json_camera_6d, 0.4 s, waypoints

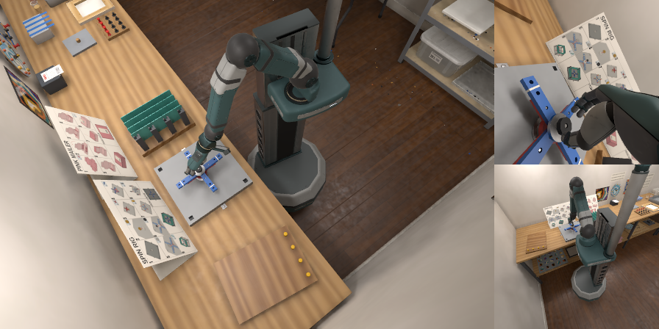R -221 13 1311, -13 26 96, -67 69 -28, 40, tips 15 20 124, 24 75 125, 6 75 125. Base. Camera 2100, -8 -42 -90
{"arm": {"position": [-0.221, 0.013, 1.311], "rotation": [0.732, 0.676, -0.083, -0.668, 0.689, -0.282], "gripper": 0.040, "thumb": [0.015, 0.020, 0.124], "index": [0.024, 0.075, 0.125], "middle": [0.006, 0.075, 0.125]}, "base": [0.000, 0.000, 0.000]}

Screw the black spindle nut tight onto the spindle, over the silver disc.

{"arm": {"position": [-0.217, 0.016, 1.326], "rotation": [0.795, 0.603, 0.060, -0.560, 0.769, -0.308], "gripper": 0.042, "thumb": [0.015, 0.018, 0.124], "index": [0.023, 0.075, 0.125], "middle": [0.006, 0.075, 0.125]}, "base": [0.000, 0.000, 0.001]}
